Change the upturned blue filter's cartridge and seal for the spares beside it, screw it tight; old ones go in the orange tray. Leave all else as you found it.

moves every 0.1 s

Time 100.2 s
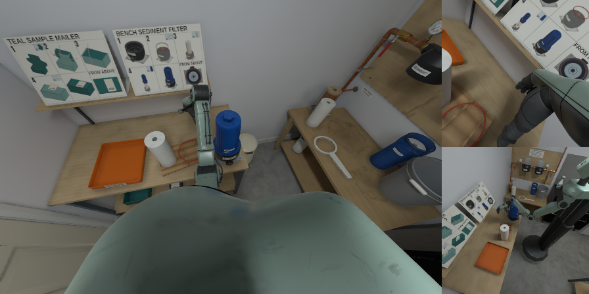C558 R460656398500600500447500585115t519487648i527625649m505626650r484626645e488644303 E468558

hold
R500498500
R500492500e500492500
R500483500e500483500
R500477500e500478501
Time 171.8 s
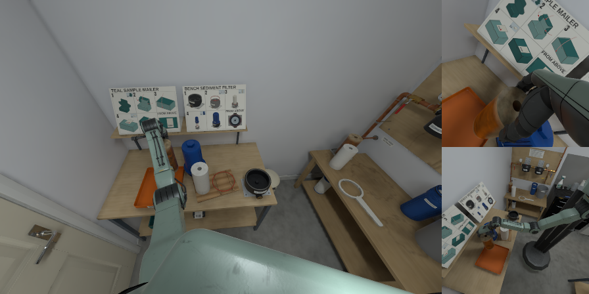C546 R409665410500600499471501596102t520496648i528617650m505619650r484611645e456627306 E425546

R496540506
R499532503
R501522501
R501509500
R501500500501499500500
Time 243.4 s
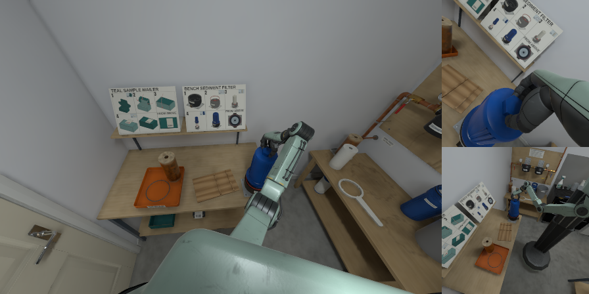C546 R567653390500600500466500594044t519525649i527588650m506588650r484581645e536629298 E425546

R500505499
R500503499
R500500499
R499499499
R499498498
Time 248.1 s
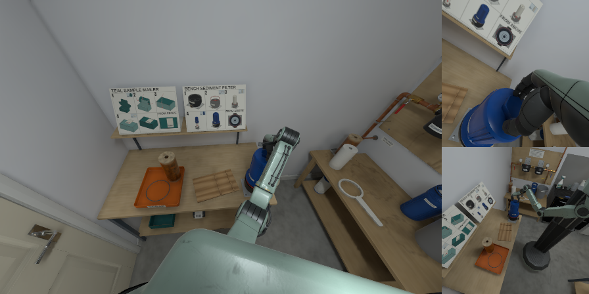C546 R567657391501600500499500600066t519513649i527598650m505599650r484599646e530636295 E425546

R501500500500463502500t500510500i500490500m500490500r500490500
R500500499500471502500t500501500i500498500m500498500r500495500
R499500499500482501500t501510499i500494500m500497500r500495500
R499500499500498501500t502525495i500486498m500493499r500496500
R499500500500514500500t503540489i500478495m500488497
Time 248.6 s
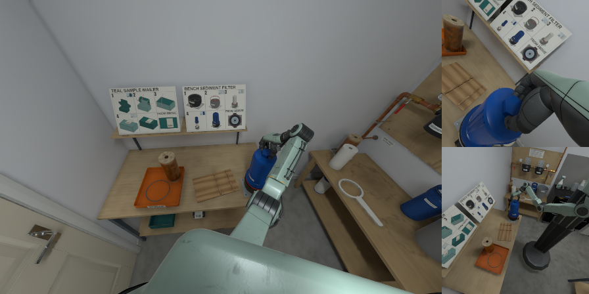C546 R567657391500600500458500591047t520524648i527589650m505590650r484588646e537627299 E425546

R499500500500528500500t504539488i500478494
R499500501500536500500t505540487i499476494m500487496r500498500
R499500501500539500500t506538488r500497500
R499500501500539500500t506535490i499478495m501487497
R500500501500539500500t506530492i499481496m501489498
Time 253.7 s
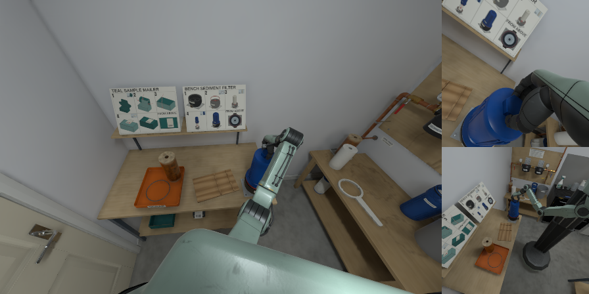C546 R567658391499600500505500600045t519525648i528589650m505589649r484587646e529637295 E425546

R500502503500539499500t505533491i499481496m500490498
R500502502500539499500t505530492i499484496m500491498
R500502502500539500500t505525494i499486497m500493498
R500502503500539500500t505520496i499489498m500494499
R500502503499539499500t505518496i499490498m500495499
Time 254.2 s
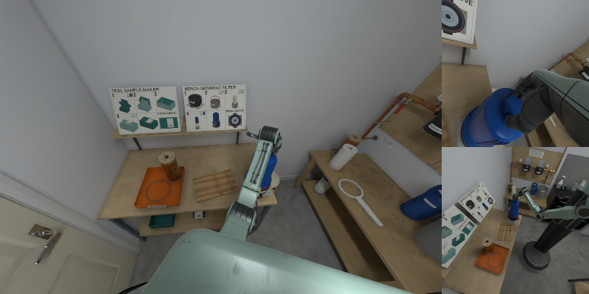C546 R567658391499600500571501571045t519524649i527588650m505589649r484584646e519640297 E425546

R499502502499540499500
R499502502500541499500t505521496i499489498m500495499
R500502502500541499500t505527494i499485498m500493499
R500501502499538500500t504520496i500489498m500495499
R500501502499530500500t501506499i500497499m500498499
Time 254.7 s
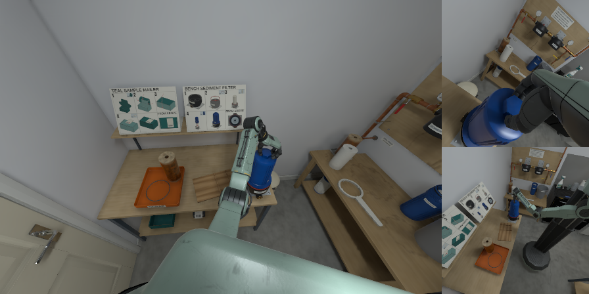C546 R567658391500600500600500504045t520524648i527589650m505589649r484584646e513631309 E425546

R500501502499521499500t500499500i501500500m501500500
R500501502500510500500t500499500i500501500m500501500r500501500
Rt501499500i500501500m500501500r500502500
R500501501500499500500t502499500i500501500m500501500
R500501501500496500500t502497500i500504500m500503500r500504500
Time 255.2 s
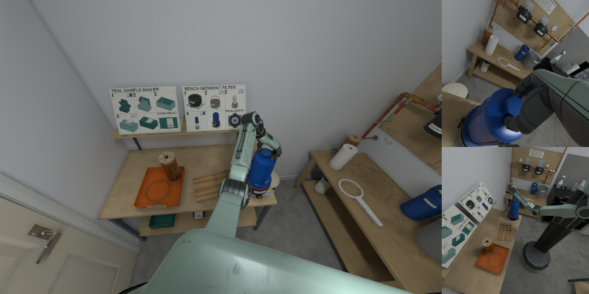C546 R567658392500600500599500486050t519522648i527591649m505591649r484586646e513626312 E425546

R500501500500490500500t501492500i500508500m500507500r500509500
R500501500500482500500t501489500i500512500m500508500r500514500
R500501500500472500500t500492500i501511500m500507500
R500501499500464500500i501508500m501505500r500506500
R501501499500460500500t499500500
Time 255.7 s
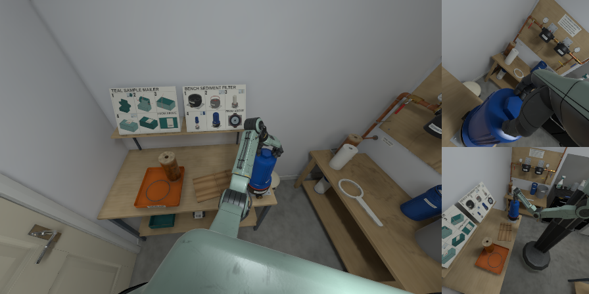C546 R567659392500600500596500528071t520511648i528604649m505600649r484600646e514635304 E425546

R501501500500460500500t499501501i500499501m501502501
R500501500501461501500m500500501
R500501499501461501500t499502500m500500501
R501501499501461501500t500512499i499494500m500497500
R501501500501461501500t501526496i499486499m500494499
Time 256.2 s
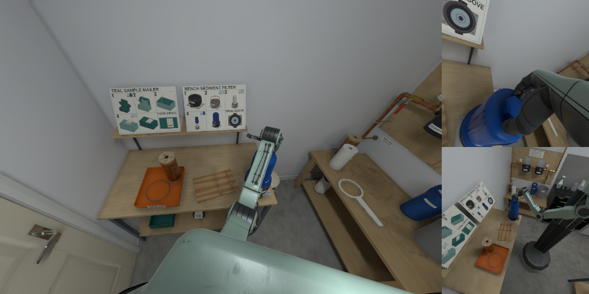C546 R567658392500600500551500586066t520515649i527602650m505600650r484600646e521641295 E425546

R500501500500462501500t502536492i499480498m500490498r500497500
R500501500500462500500t499496500i501501500m500499500r500499500
R502501502500461500500i501503500m500499501r500496500
R503501504500460501500m500498501r500493500
R503502502500464502500r500490500
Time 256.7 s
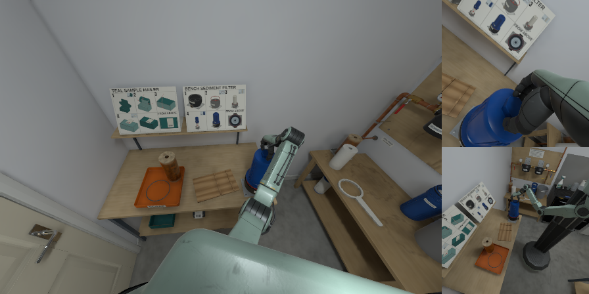C546 R567658392501600500479500598059t521516649i527595650m505594650r484596646e533633297 E425546

R501501500500473501500m500495500r500495500
R499501499500487500500m500495500r500495500
R499501499500503500500m500499500r500499500
R500501500500518500500t500515499i500492500m500498500r500498500
R500502500500530501500t502531494i500483498m500494498
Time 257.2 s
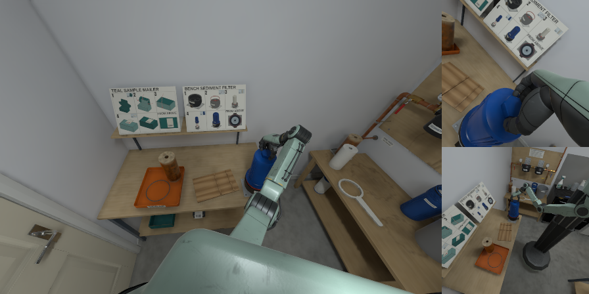C546 R567658392500600500468500595054t519519648i527595650m505588650r484588646e535630298 E425546

R500502500500537500500t504543488i499476495m500489496
R498502501500539500500i499481496m500491497
R497502503500539500500t507540488i499477495m500489498r500497500
R498502504500540499500r500496500
R498502504500540499500t507537489i499478495m501490498
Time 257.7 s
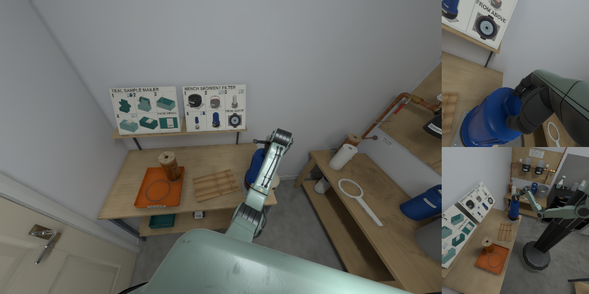C546 R567659391499600500539500592044t516524648i528589649m504584649r484585646e524641295 E425546

R498502503500539499500t507532492i499483497m501492498
R499502504499539500500t507525495i499488498m501495499
R499502504499539500500t506518497i499491499m501497499
R499502504500539499500t506513498i499494499m501498499
R499502504500540499500t505511499i500496500m500499500
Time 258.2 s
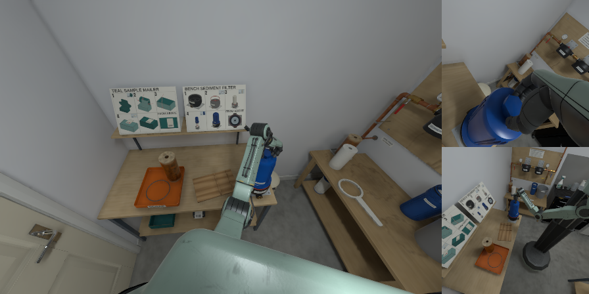C546 R567659391499600500591500542045t516522648i527589650m505585649r484584646e515638302 E425546

R499502504499541500500t506513498i500494499
R499502504499536500500t503507500i500497500
R500502504500527499500t501500500i500499500m500499500
R500502504500516499500t500499500i500501500m501500500r500501500
R500502503500507500500m501501500
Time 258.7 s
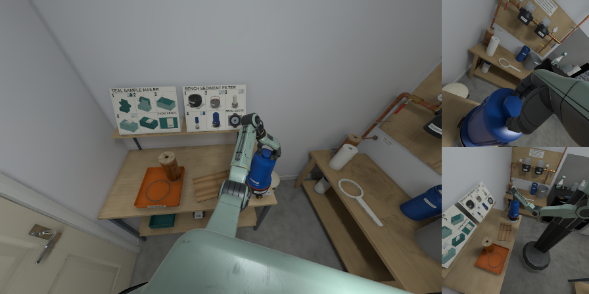C546 R567659391500600500599500486048t514521648i527590650m504586650r484584646e513626312 E425546

Rt503499500i500501500r500502500
Rt503499500i500502500m500501499r500502500
Rt504495500i500506500m500505499r500506500
Rt505492500i500511500m500512500r500511500
Rt506490500i500514500m500515500r500513500
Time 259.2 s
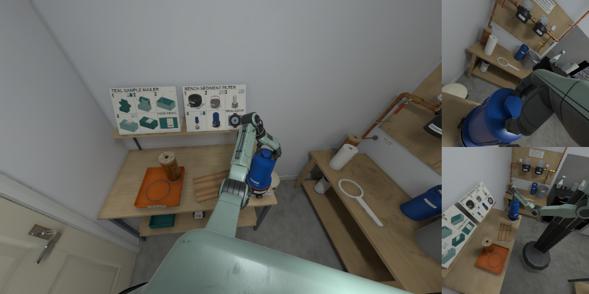C546 R567659392500600500599500485058t517516648i527595650m505592649r484591646e513626312 E425546

Rt505492501i500513500m500508501
Rt502497501i500509500
R500501500500499500500t499502500
R500501500500496501500t499504500i500496500
R500501500500489501500t499503500i500493501
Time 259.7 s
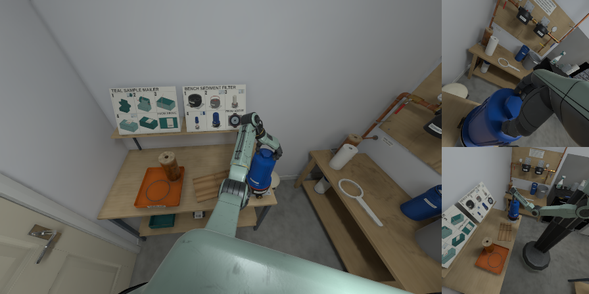C546 R567659392500600500599500487073t520511649i527607650m505600650r484600646e513626312 E425546

R500501500500482500500i500497500m501500500
R501501500500481500500i500497500
R501501500500484500500t499507500i500497500m500498500
R500501499500486500500t500520498i500489500m500494500
R500501499500486500500t500525496i500487499m500492499r500495500
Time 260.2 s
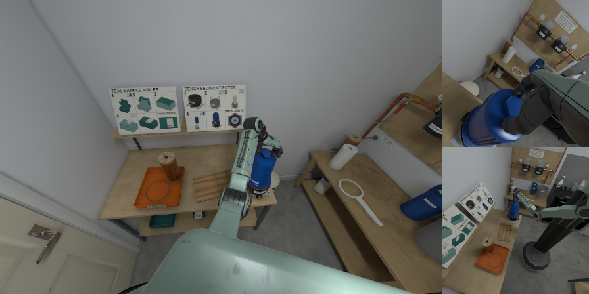C546 R567659392500600500598500518060t520519649i527599650m505597650r484600646e513633306 E425546

R500501500501485500500t501523496i500486499m500491499r500493500
R501501500500485500500t501522495i500486498m500491498r500490500
R503501500500485500500t500522495i500488498m500490499r500492500
R503501500500484500500t499524495i500487498m500490499r500494500
R503501500500494500500t499526494i500487498
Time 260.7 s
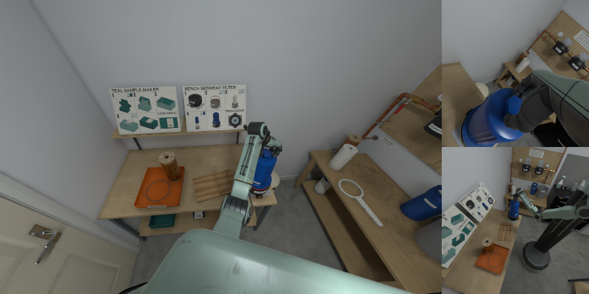C546 R566659392500600500589500546046t523526648i527590649m505591650r484588646e515638301 E425546

R503501500501510500500t498527493i500487498
R502502500500524500500t499529492m501491498
R502502500500535500500
R502502500500537500500t500520496i500491499m500493499
R502501499500529500500t501504500i500498500m500498500
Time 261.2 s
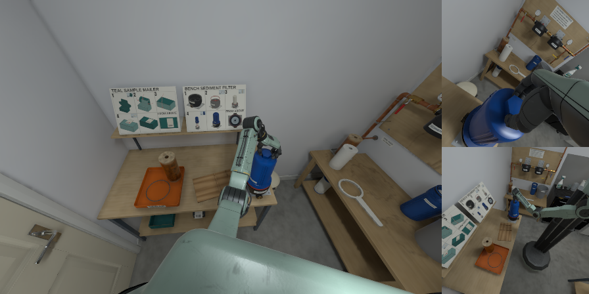C546 R567659392500600500600500503046t521526648i527590650m505591650r484587646e513630309 E425546

R502501499500519500500t501499500i500501500m499500500r500501500
R501501499499509500500
Rt500500499i500501500m500501500r500502500
R500501499500499500500t500500499i500501500m500502500r500502500
R501501499500495500500t500497500i500504500m500505500r500504500
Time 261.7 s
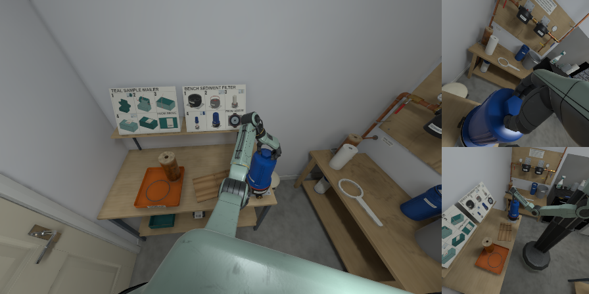C546 R567659392500600500599500487050t521522648i527591650m505592650r484589646e513626312 E425546

R501501499500489500500t499491500i500509500m500509500r500509500
R501501500500481500500t498490501i500512500m500510500r500510500
R500501500500471500500i500511500m500509500
R500501500501464501500t499497500i500508500
R500501499501461501500i500500501m501500500
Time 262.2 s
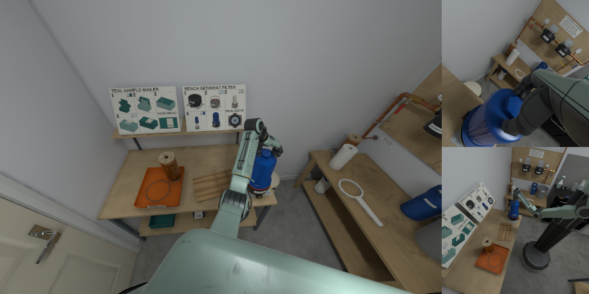C546 R567659392500600500596500529073t520512649i527605650m505604649r484600646e514635304 E425546

R501501499501460500500t499500500i500497500
R500501500500460500500i500495500m500496500
R500501501500461501500t500501500i500496499
R500501500501461501500t500508500i500498500m500499500r500498500
R500501499501461501500i500498500
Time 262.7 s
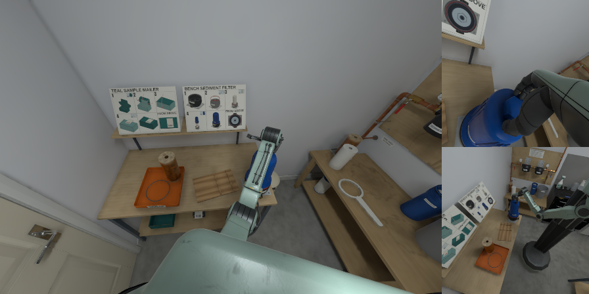C546 R567659392500600499550500587067t520514649i527601649m505600649r484599646e521641295 E425546

R500501499501462501500i500497501m500499501r500500499
R501501500501462501500t499507499i500496500m500497500r500497500
R501501500500461500500t499507499i500495500m500496500r500496500
R501502500500460500500t498509499i500495500m500496500
R502501501500465501500t497510499i501494500m500497500r500497500
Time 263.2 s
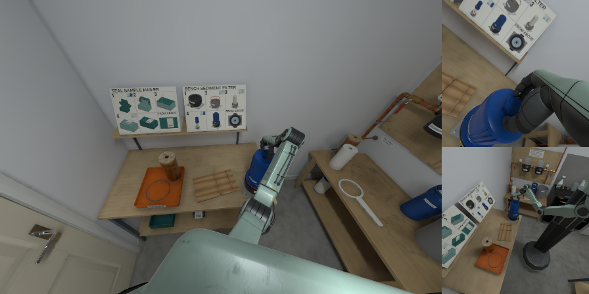C546 R566659392501600500478500598058t523520649i527598650m505597650r484595646e533633297 E425546

R502501501500473501500t497512499i500493500m500497500
Rt497513498i500492499m500497499r500498500
R501502502500505500500t497514498i500493500m500496500r500497500
R500502503500520500500t498515497i500494499m500496499r500496500
R500502503500531500500t499516497i499493499m500496500
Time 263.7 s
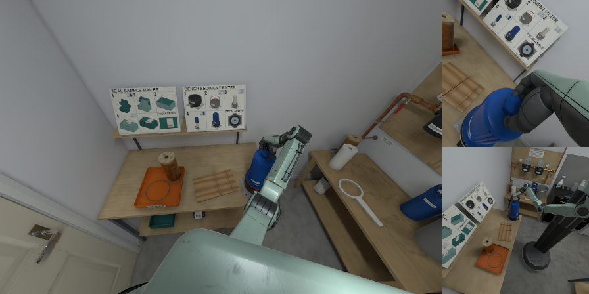C546 R567659391500600500469500595049t521523648i528591650m505591649r484591646e535631298 E425546

R500502504500537500500t501518497i499492499m500497500r500497500
R501502504500539499500t502519497m500497500
R501502503500540499500t502521496i499491499
R501502503500540499500
R501502503500539499500t503523495i499490498m500498499
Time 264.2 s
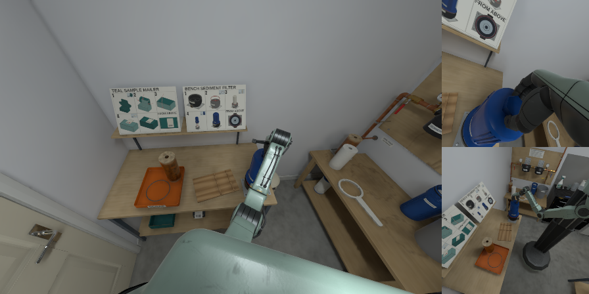C546 R567659391499600500540501592047t520523649i528591650m505589649r484588646e523641295 E425546

R501502503500539499500
R502502503499540499500t504526494i499488498m500496499r500498500
R502502502499540499500
R502502502500539499500t505527494i499487498
R502502502499539499500t505528493i499486498m500495499
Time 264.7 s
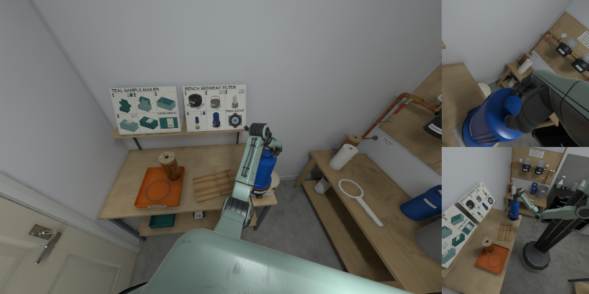C546 R567659391499600501592500540046t520524648i527591649m505588649r484586646e515638301 E425546

R502502502499539499500t506529493i499485498
R502502501499535499500t502515497i499492499m500497499
R502502501499526500500t499500500i500499500m501500500
R502502501499516500500t499499500i500501500m500501500r500501500
R501502500500507500500t500499500m500501500
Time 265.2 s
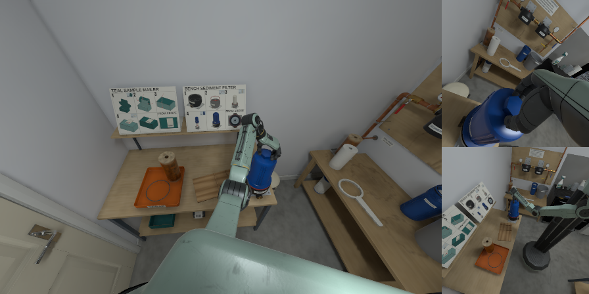C546 R567659392500600500599500486049t519522649i527591650m505589649r484586646e513626312 E425546

R500502500500502500500t501500500i500502500m500501500r500502500
Rt501500500i500502500m500502500r500502500
Rt501495500i500506500m500505500r500506500
Rt501489500i500511500m500508500r500511500
Rt501488500i500512500m500507501r500511500
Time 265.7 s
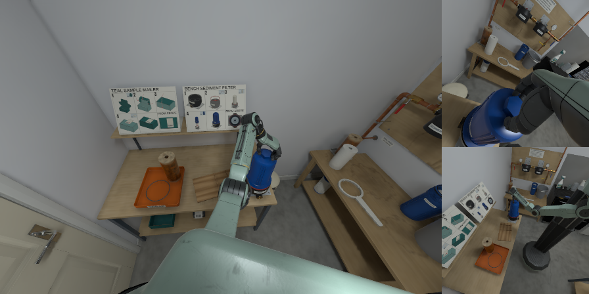C546 R567660392500600500599500485058t520519648i528596649m505595649r484593646e513626312 E425546

Rt500489500i500511500r500507500
Ri499507500
R500501500500499500500t499501500i499502500m501503501
R501501500500497500500t500504500i500496500
R501501500500490500500i500493500m501504501
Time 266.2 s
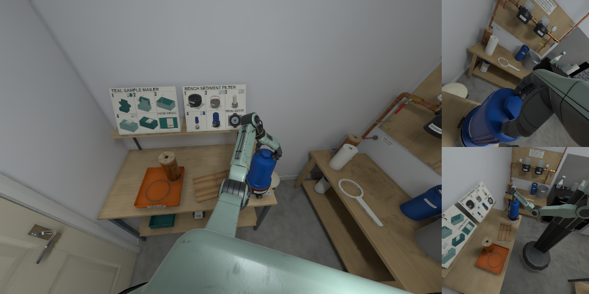C546 R567660392500600500599500487072t520510648i527606650m505597649r484600646e513626312 E425546

R500501500500482501500
R500501500500479501500t499505500i500498500m500501500
R501501500501479500500t499501500i500499500
R500501500501479500500
R500501500500480500500t499500500i500499500r500499500
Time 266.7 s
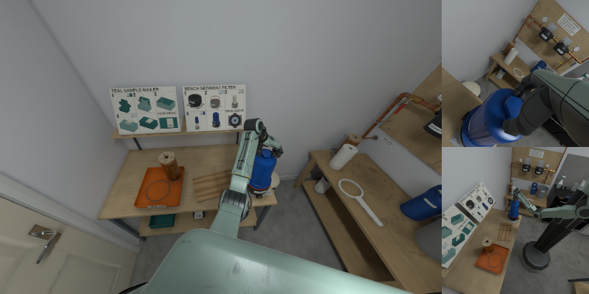C546 R567660392500600500597500524066t520514648i527600650m505599650r484600646e513635304 E425546

R500501500500480500500t500504500i500495500m500496500r500496500
R500501500500480500500t499508500i500492500m500493500r500492500
R500501499501480500500t499511500i500490500m500490500r500490500
R501501499501481500500t499502500i500499500m500499500r500495500
R501501499500493500500t500517497i500491499m500496499r500496500
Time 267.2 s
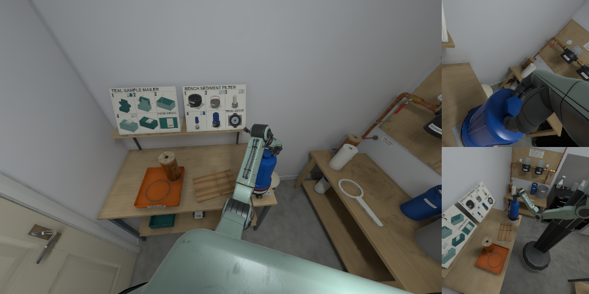C546 R567659392500600500582500558051t521521649i527591650m505591650r484590646e516640298 E425546

R501501500500508500500t501532492i500482497m500492498r500497500
R501501501500521500500t503540488i500477495m500488497
R501501501500530500500m500491498
R501501501500535500500t506540487i499477494m500488497r500496500
R501501500500535500500t506536489i499479495r500497500
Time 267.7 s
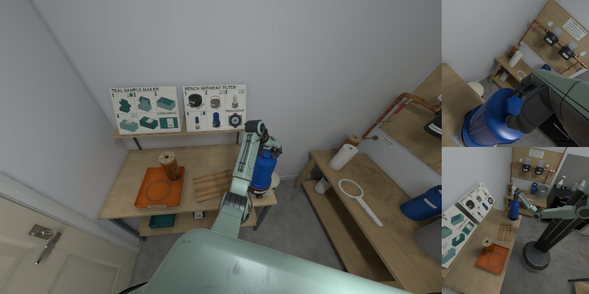C546 R567660392500600500598500521045t518525648i528589649m505590649r484587646e514634305 E425546

R501501500499530500500t502516497i500490499m500495499r500499500
R501501500499524500500t499500500i501500500m500501500r500503500
R501501500500514500500t499499500i500501500
Rm500501500r500503500
R500501500499499500500t501500500i500501500m500501500r500503500
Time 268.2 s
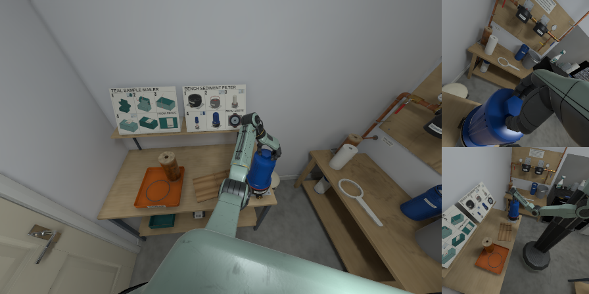C546 R567660392500600501599500485049t517523648i528590649m505591649r484588646e513626312 E425546

R500501500499497500500t501499500i500502500m500502500r500503500
R500501500500492500500t501494500i500507500m500505500r500507500
R500501500500485500500t501489500i499511500m500508500r500510500
R500501499500476500500t502488500i499512500
R500501499500466500500t501491500i499509500m500503500
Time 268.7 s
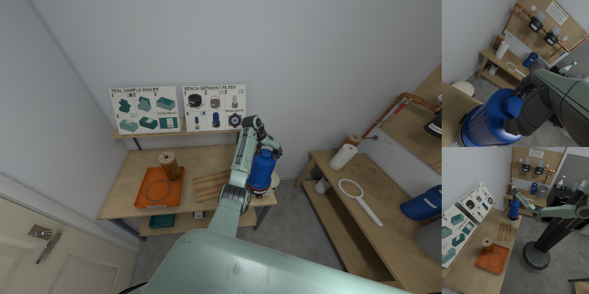C546 R567660391500600500600500508067t519513648i527600649m505599649r483599646e513632307 E425546

R500501500500461500500t501496500i500506500
R500501500501460501500t500501501i501500501m500500501
R500501500501460501500t500503501i501500501
R500501500501461500500t500511500i500494500m500499500
R500501500500461500500t500520498i500489499m500496499
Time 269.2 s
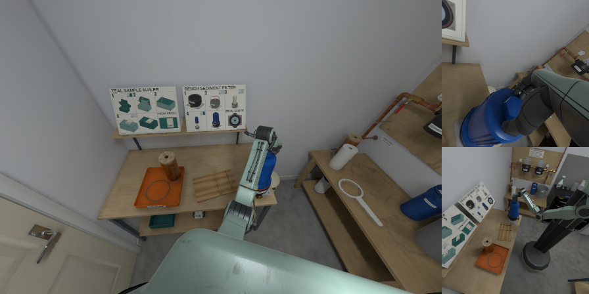C546 R566660392500600500568500574069t521513649i527603650m505599650r484600646e518641296 E425546

R501501500500461501500t501531495i500483499m500492499
R502501500501462501500i500484498
R503501500501462501500t499517497i500491499m500492500r500491500
R503501502501461501500t498526493i500487498m500492499r500490500
R504501503500460500500t499534489i500482497m501491498
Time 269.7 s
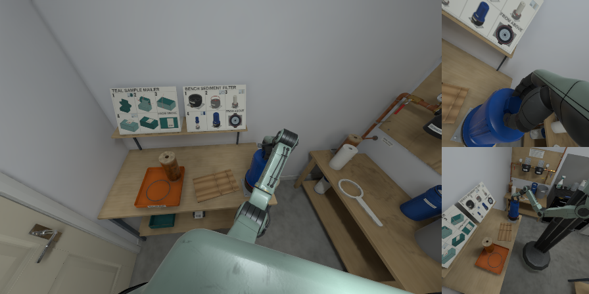C546 R566660392500600500501500600044t524526648i527590649m505589649r484593646e530637295 E425546

R504501503500461500500t499536488
R503501503501469501500t497539487i499480496m501489498r500496500
R503501504501480501500r500496500
R502501505500496500500t496536488i499481496
R502502505500512499500t495532490i499483497m500491498
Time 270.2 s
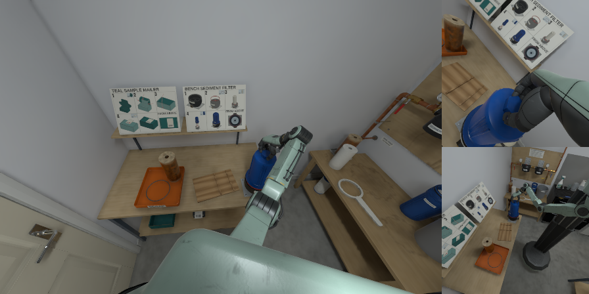C546 R566660391499600500458500591042t526527648i528589649m505588649r484587646e537628299 E425546

R502502505500526499500t494527492i499487497m500493498
R503502504500535500500t494523494i499490498m500494498
R503502504500539500500t494518496i499493499m501495499
R504502504500540499500t495517496i499493499m501495499
R504502503500540499500
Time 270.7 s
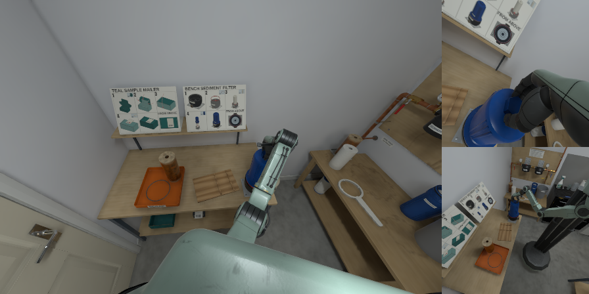C546 R566660391499600500519501598044t523526648i528589649m506588649r484586646e527639294 E425546

R504502502500539499500t497522495i499492499
R504502501500539499500t498526493i499489498m500493498
R504502501500540499500t499528492i499488498m500492498
R504502500499539499500t500528493
R504502500499539499500
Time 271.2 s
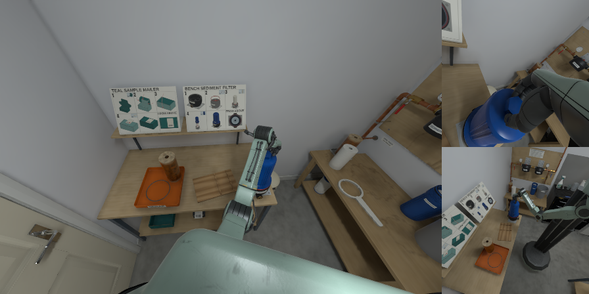C546 R566660392499600500580501560043t522526648i528589649m505589649r484586646e517640298 E425546

R504502499499540499500
R503502498499540499500t500526493i499489498
R503502498499538500500t500519496i499492499m500494499
R502502498499530500500t500506499i499497500m500498500
R502502497499521499500t500499500i500501500m500501500
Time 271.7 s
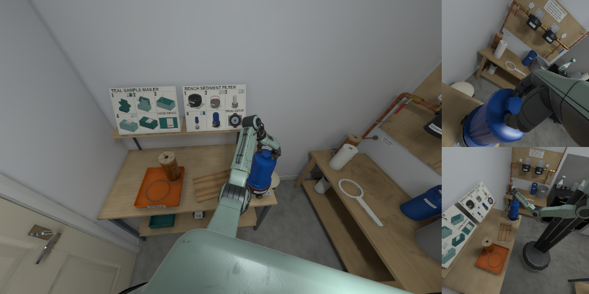C546 R567660392500600501600500495044t523526648i528589650m505589649r484586646e513629310 E425546

R501502497499512500500r500501500
Rt499500500i500501500m500501500r500502500
Rt498500500i500501500m500501500
Rt498497500i499503500m500503500r500504500
Rt497491500i499508500m500507500r500508500
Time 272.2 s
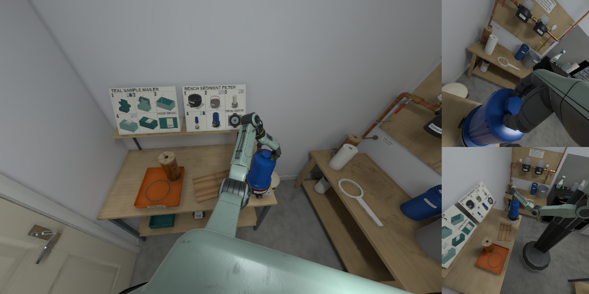C546 R567660392500600500599500485048t523524648i529591650m505591649r483589646e513626312 E425546

Rt496486500i498513500m500510500r500511500
Rt496486500i498513500m500509500
Rt496489500i498511500m500507501
R500501500500499500500
R501501500500497500500t500502500i500501500m500504501
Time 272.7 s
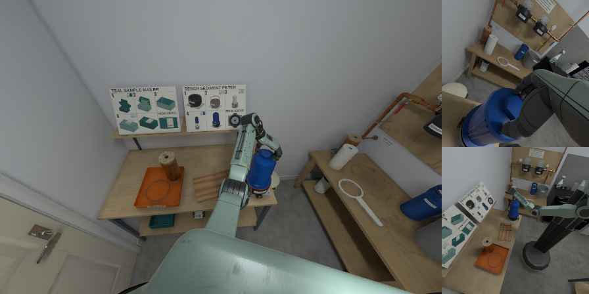C546 R567660391500600500599500485077t518507649i526607650m505600649r483599646e513626312 E425546

R501501500500493500500t501505500i501495500
R501501500500486501500t502505500i501493500
R500501501500479501500t501503500i501494500
R500501501501476500500
R500501500501476500500
